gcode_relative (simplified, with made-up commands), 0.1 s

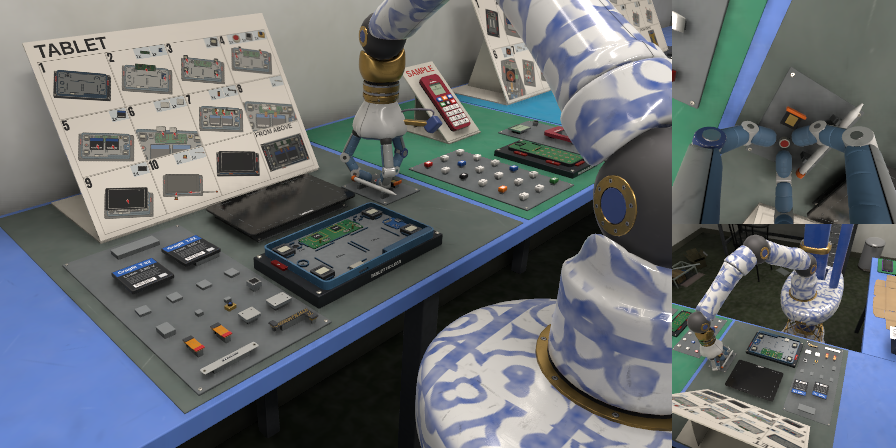R 593 -235 1, 1 1 -100, 1 100 1, 21, tips 0 -18 133, 16 9 133, -16 9 133. Base. Camera -84 497 419, 65 -61 -45, -68 -73 -1

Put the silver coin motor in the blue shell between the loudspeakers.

G91 G1 X0.0 Y0.0 Z0.0 A0.0 B0.0 C0.0 S20.3
M100 (thumb) 0.0 1.8 0.5
M100 (index) -1.6 -0.3 -0.4
M100 (middle) 0.5 -1.2 -0.6
